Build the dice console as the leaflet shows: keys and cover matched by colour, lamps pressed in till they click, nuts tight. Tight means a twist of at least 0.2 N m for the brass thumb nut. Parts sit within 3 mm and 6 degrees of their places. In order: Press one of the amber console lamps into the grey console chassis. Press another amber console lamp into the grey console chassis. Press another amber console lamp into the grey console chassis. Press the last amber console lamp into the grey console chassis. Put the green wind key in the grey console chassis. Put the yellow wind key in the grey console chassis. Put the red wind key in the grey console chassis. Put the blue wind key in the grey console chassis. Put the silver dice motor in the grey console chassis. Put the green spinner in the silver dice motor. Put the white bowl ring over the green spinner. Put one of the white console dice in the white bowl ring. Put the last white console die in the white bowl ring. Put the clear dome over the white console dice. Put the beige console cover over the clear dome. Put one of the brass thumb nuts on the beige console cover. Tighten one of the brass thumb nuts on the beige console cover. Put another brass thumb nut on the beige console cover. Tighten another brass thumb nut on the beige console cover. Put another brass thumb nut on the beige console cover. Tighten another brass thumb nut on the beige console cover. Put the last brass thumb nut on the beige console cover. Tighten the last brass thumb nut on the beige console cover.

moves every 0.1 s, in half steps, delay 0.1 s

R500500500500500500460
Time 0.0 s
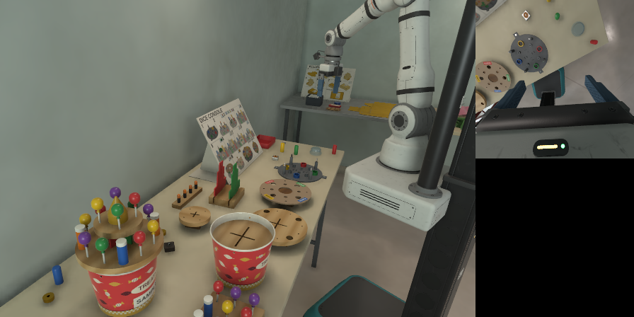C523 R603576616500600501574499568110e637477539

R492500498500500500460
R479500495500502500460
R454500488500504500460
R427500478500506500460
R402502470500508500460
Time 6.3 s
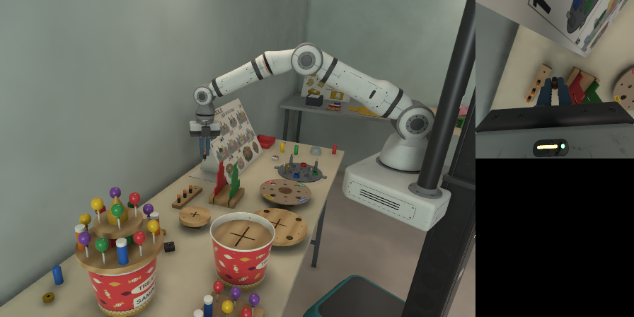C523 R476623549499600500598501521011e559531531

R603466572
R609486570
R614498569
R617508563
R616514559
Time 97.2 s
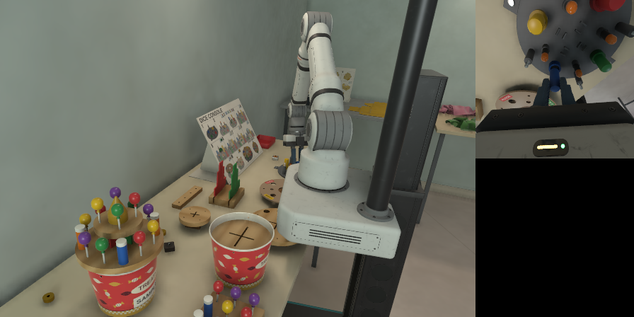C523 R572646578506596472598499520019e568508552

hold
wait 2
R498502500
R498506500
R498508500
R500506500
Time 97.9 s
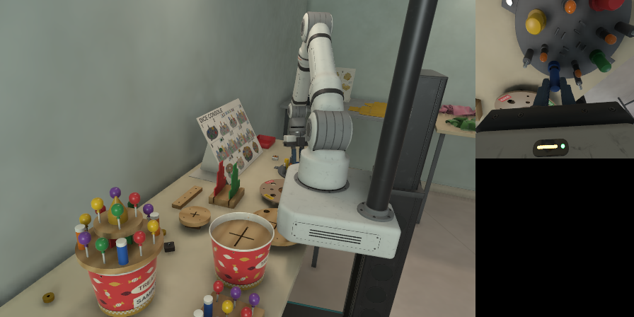C523 R572647578507596472598499520019e568508552

R500506500
R500506500
R500508500
R500510500
R500512500
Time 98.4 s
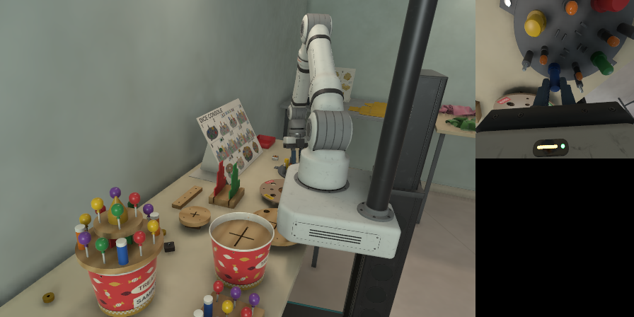C523 R572649578507596472598499520019e568509553

R500512500
R500512500
R500510500
R500506500
hold
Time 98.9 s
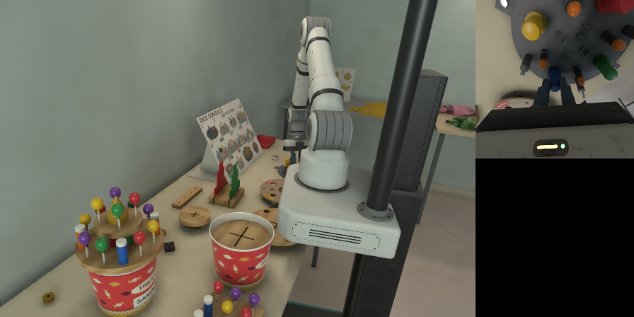C523 R572652578507596472598499520019e568512555

hold
R500500500500500500510
R500500500500500500508
hold
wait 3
R500496500
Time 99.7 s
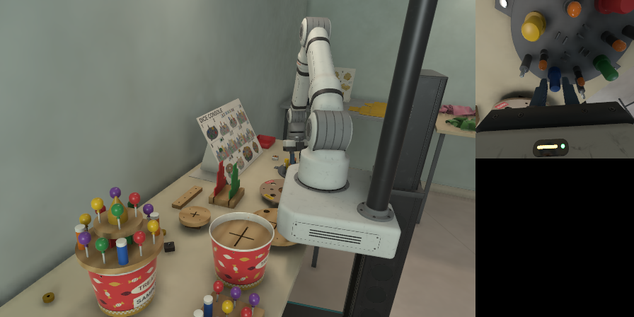C523 R572652578507596472598499520027e568512555

R500484500
R500470502
R495458513502504500500
R486456534504508499500
R475462566511516498500
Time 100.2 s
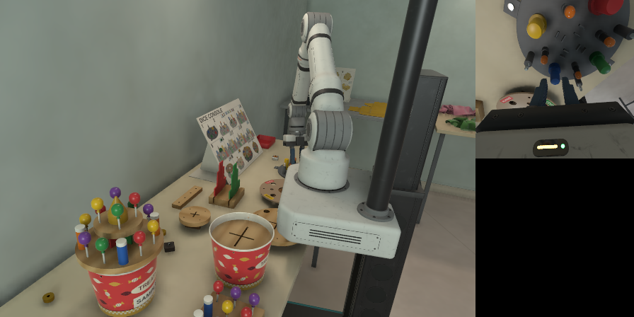C523 R571645580506596472598499518027e568508552

R466472597516522500517
R460482616520526500500
R458492622521528499500
R455502625523528499500
R456514621522526501500
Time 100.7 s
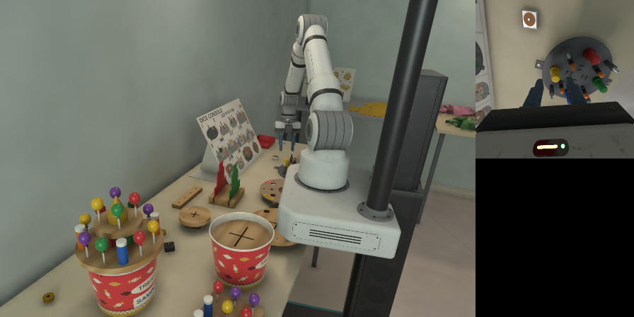C523 R561640607503599487600497496044e564510554

R464530607520522502500
R471544586516518502500
R482546551510512502500
R493536523506506501500
R499518506
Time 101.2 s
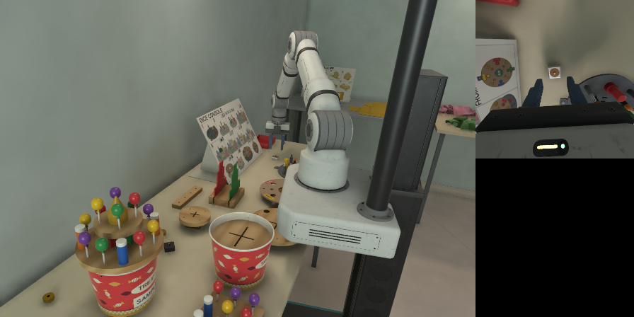C523 R554648629500600499598499480044e560523563

R500506500
hold
hold
R502508498
R502520498
R502534498
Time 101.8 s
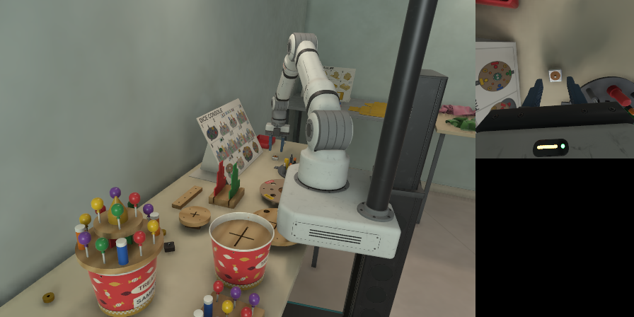C523 R554650629500600500598500480044e560525564

R502542500
R502538500500502500500
R500526502
R500512500
hold
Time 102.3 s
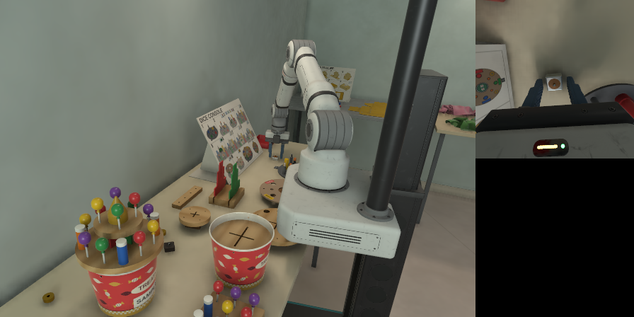C523 R554659629500600500598500479044e560531567

hold
R500498500500500500460
R500498500500500500460
R500500500500500500460
R500500500500500500462
hold
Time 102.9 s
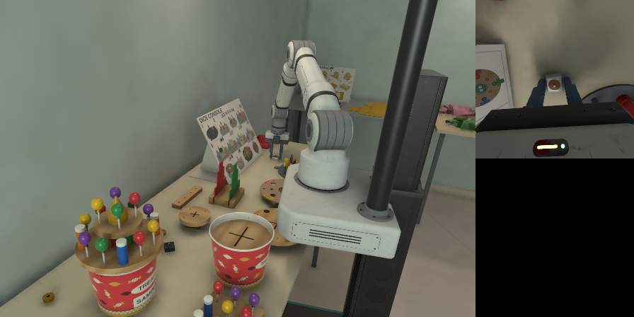C523 R554659629500600500598500479030e560532567

hold
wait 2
R500486498
R503470497
R509444486500502500500
R521426470500504500500
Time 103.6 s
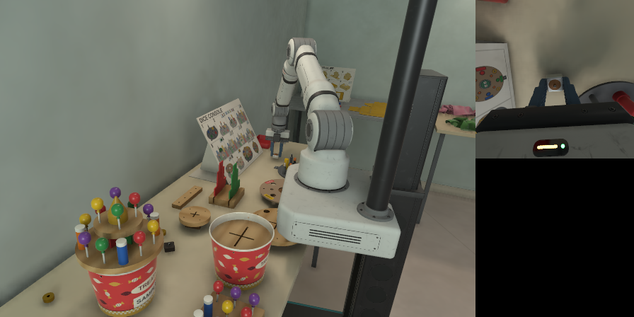C523 R555655628500600500598500479029e560529566

R537420445500508500500
R552430424500512500500
R562450407498514500500
R567472400498514500500
R565504404498514500500
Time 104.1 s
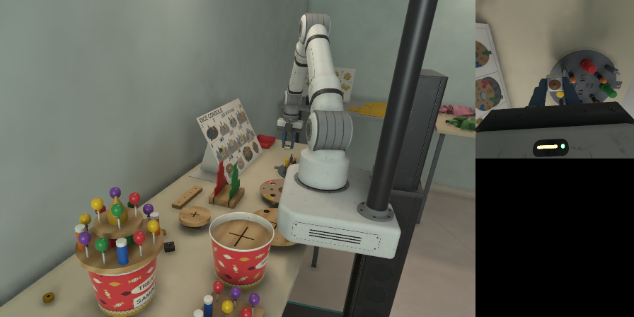C523 R567638610500600501595500470029e567509553

R559534413500514500500
R541560437500510500500
R525572461498506500500
R512564482
R505542495
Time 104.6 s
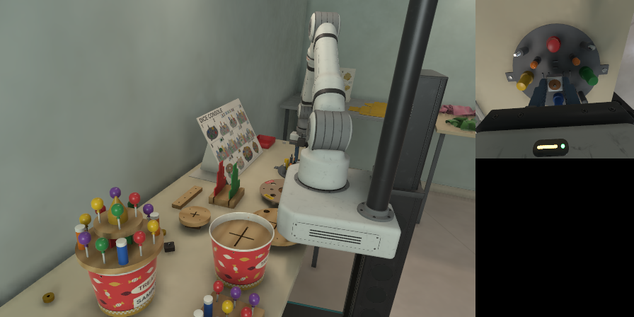C523 R578651593500600500592500461029e575507552

R500518498
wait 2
R500500500
hold
R500502500
R500504502
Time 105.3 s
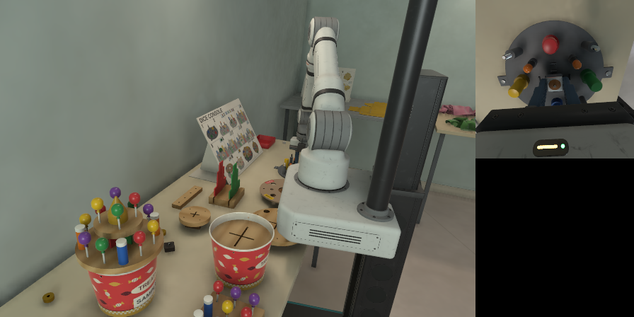C523 R578655593500600500592500461029e575511555

hold
R500504500
hold
R500504500
R500506500
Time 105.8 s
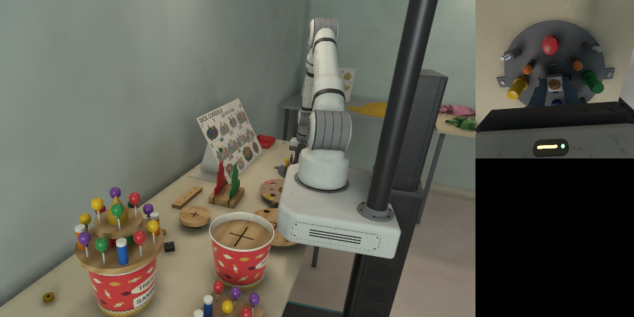C523 R578656593500600500592500461029e575512556

R500508500
R500510500
R500510500
hold
R500502500
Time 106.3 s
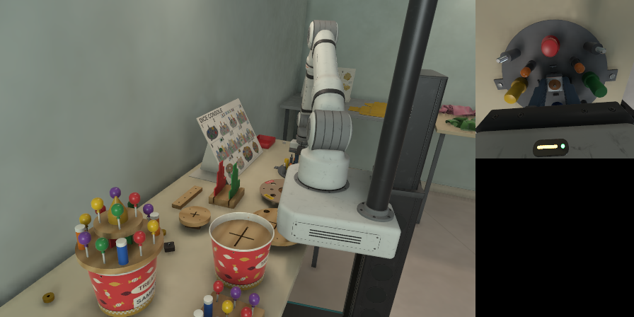C523 R578658593500600500592500461029e575514557

hold
hold
R500502500500500500510
R500502500500500500508
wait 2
R500494500
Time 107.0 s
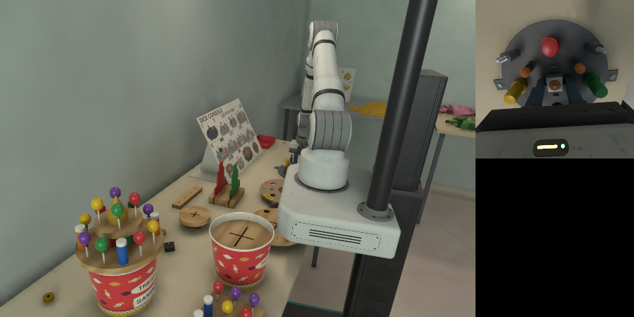C523 R578659593500600500592500461037e575514557

R500482500
R495462495
R487436487
R471418475
R448412458
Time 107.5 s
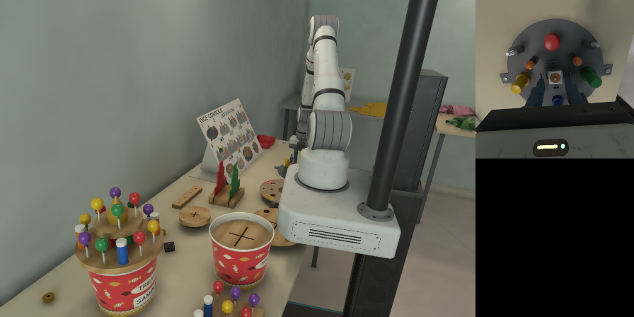C523 R577651592500600500592500461037e574508552

R431416443500500500523
R418424435
R413432431
R409440430
R405448430
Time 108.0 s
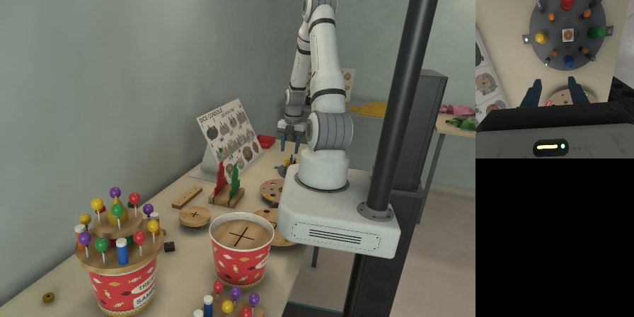C523 R559630578500600501592500461053e563490532

R401454431
R399460430
R398466426
R398470424
R399474422
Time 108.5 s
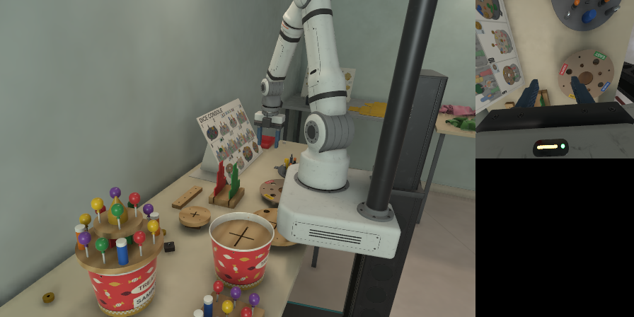C523 R533618559501600501592500461060e553482512

R401480420
R404486415
R406490409
R408496406
R411502404
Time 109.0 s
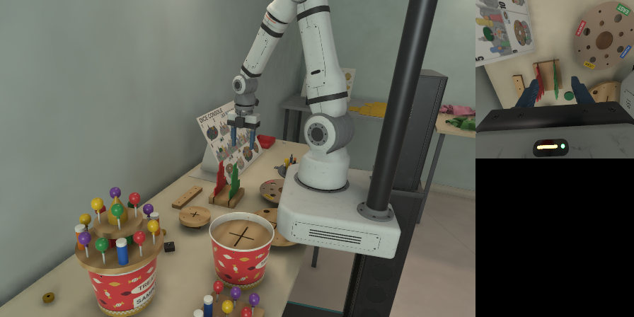C523 R507613537501600501592500461060e546479499

R416510401
R420520400
R421534402
R428550412
R444566430
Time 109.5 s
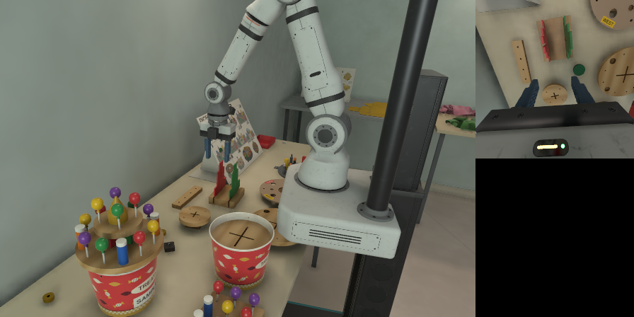C523 R486617511500600501592500461060e534481491

R461568454
R481554477
R492534492
R498516498
hold
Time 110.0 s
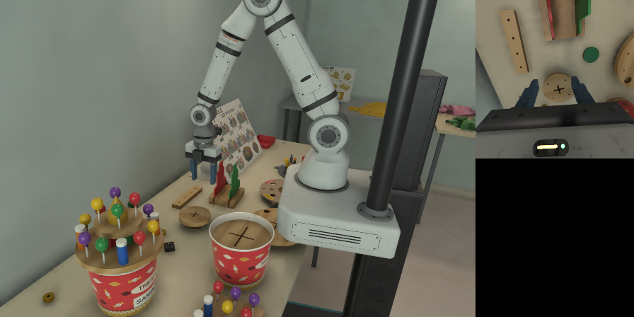C523 R477631501500600500592500461060e518489490

hold
hold
R499500496500498500500 B498500498
B490500498
B478500498
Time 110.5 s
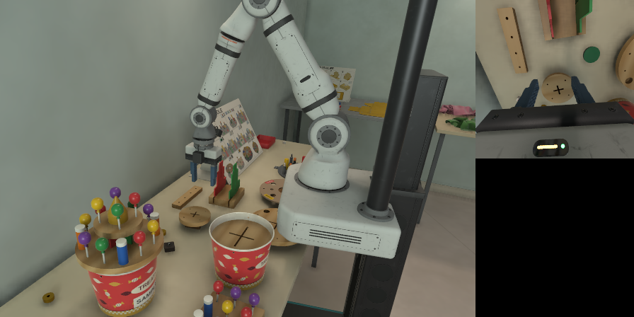C523 R477631500500600500592500462060e517490490

B466500498
B458500498
R500498500 B454500498
B456500498
B462500498
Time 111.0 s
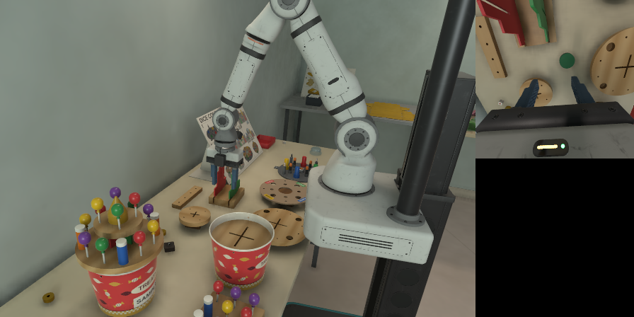C523 R497631495500600500593500462060e535490485

B472500498
B485500498
hold
hold
hold
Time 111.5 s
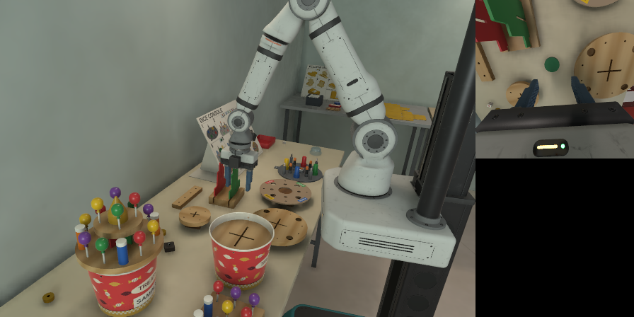C523 R506631493500600500593500462060e546490483

hold
hold
hold
hold
B500500500
R500508500e500508500
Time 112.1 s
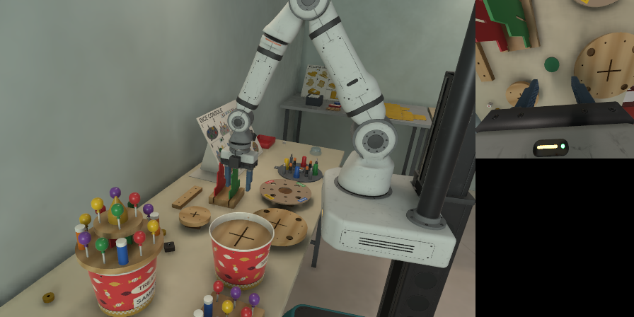C523 R506631493500600500593500462060e546490483

R500524500e500524500
R500538500e500538500
R500542500e500542500
R500536500e502538498
R500524500e502526498
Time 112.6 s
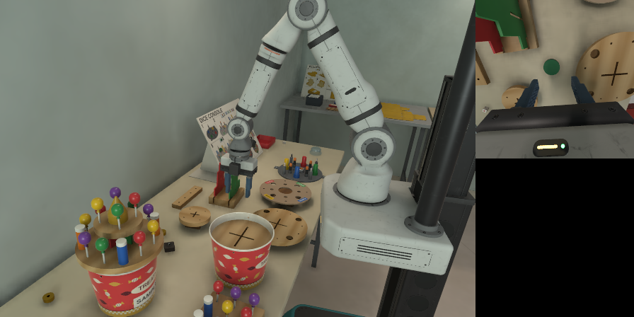C523 R506638493500600500593500462060e546496483

R500508500
hold
hold
hold
hold
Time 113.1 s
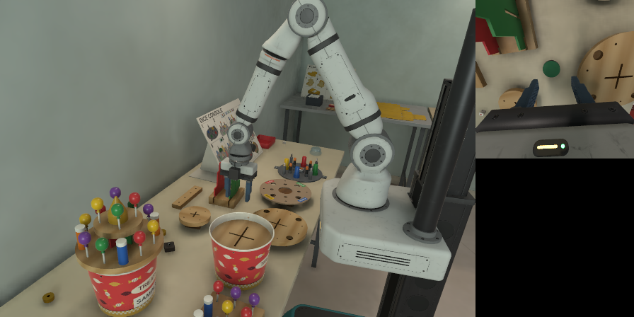C523 R506641493500600500593500462060e547500483

R498510502
R496522501
R493544503
R493560505
R493568505
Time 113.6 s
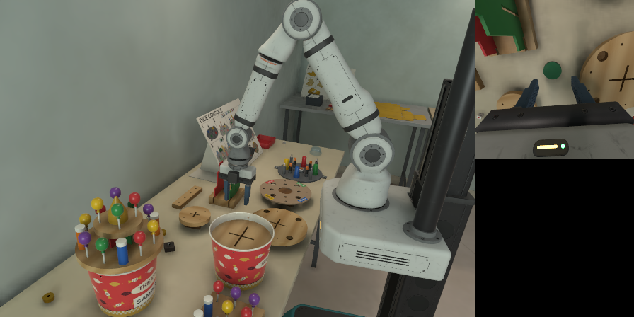C523 R505646493500600500593500462060e542503484

R495566503
R498550500
R500532500
R502514500
hold
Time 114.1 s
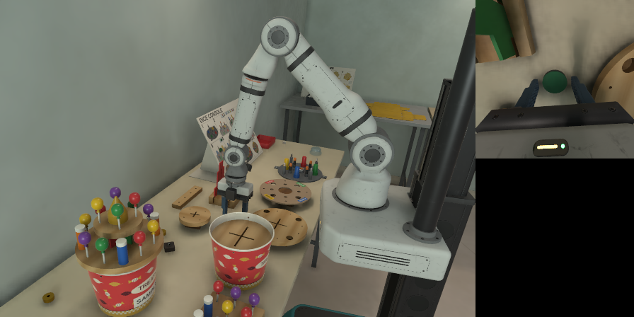C523 R504661494500600500593500462060e530513487

hold
R500498500500500500460
R500500500500500500460
R500500500500500500460
R500500500500500500460
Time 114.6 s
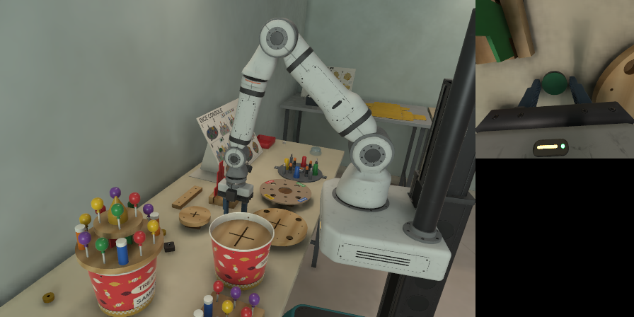C523 R504661494500600500593500462049e530513487

R500500500500500500490
R500500500500500500490
R500500500500500500490
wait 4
R500484500
R504466499
R516440500
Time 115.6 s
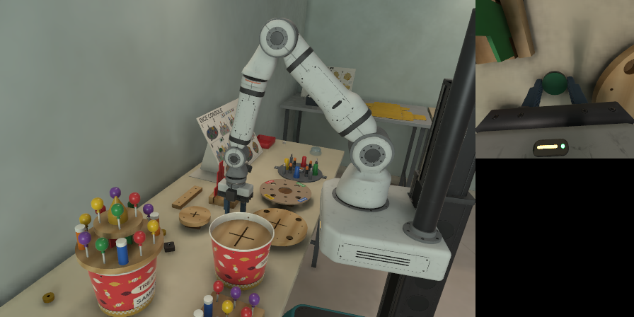C523 R504660494500600500593500462045e531513487

R534422504
R558412515
R579416532
R585432558
R582450582
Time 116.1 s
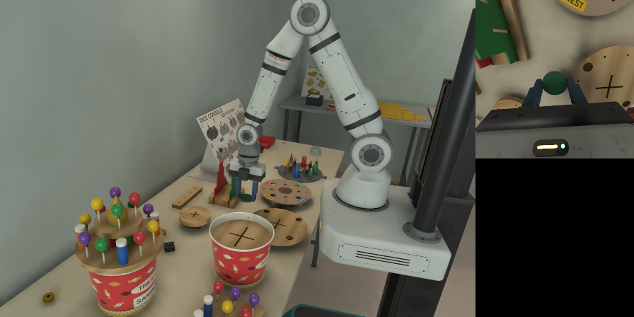C523 R515641497499600500593501462045e552497485

R579466598
R577478603
R579486604
R586492601
R591494598
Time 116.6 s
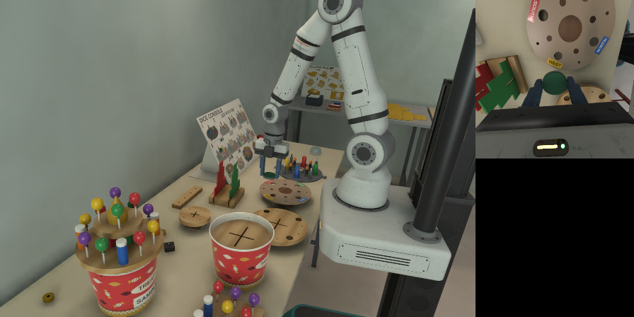C523 R537632521499600500592501462045e570491494

R594498595
R596502591
R598506592
R591510596
R581516604
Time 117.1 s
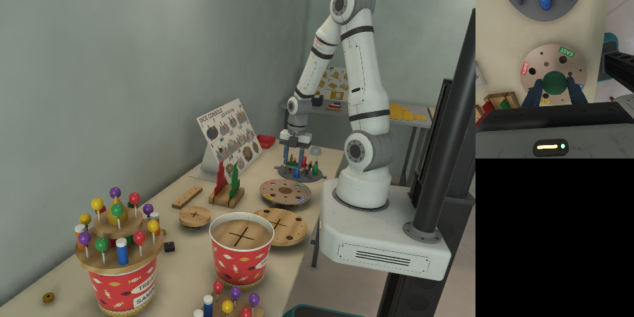C523 R561631546499600500592501462045e582492505

R561524614
R542532622
R525540627
R513548624
R505558606
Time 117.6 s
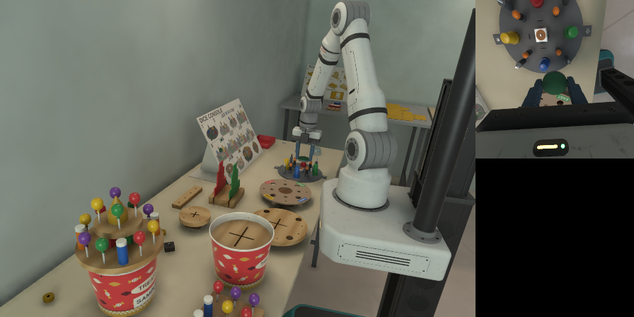C523 R576638575500600500592500462045e587501525

R498564582
R497556551
R499542524
R498522508
hold
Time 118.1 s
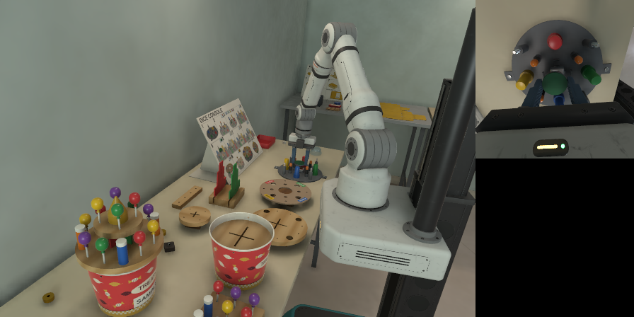C523 R577651593500600500593500462045e586515542

hold
hold
R502500500
R504502501
R508504500
R509504498
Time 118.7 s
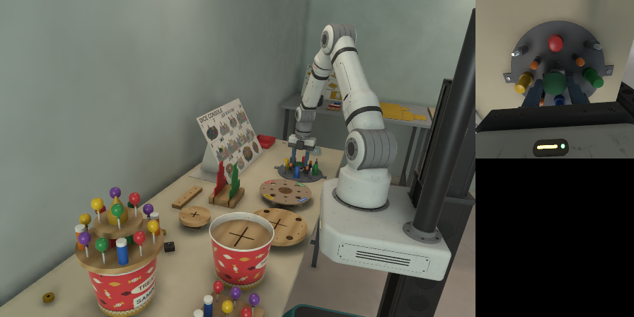C523 R577652593500600500593500462045e586516543

R509504498
R504504499
R502504500
R500506500
R500508500
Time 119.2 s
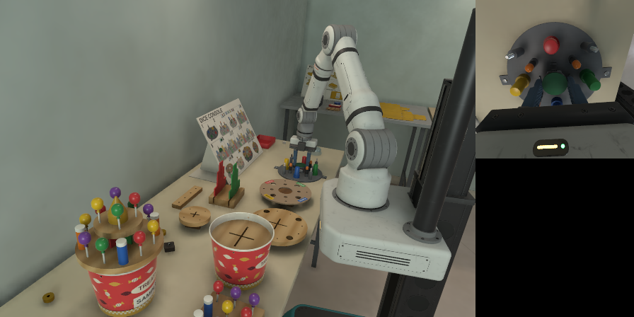C523 R578653593500600500592500462045e586517543

R500510500
R500510500
R500508500
hold
hold
